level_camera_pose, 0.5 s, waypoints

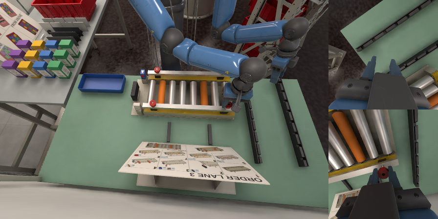R 243 595 302, 0 100 0, 98 0 -19, 29. L 493 601 443, 21 95 -23, -75 0 -67, 41. Base. Camera 730, -6 90 43, 100 6 0
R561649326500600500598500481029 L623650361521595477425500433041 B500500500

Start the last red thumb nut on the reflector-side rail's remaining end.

R561650326500600500598500481019 L623650360521595477425500434041
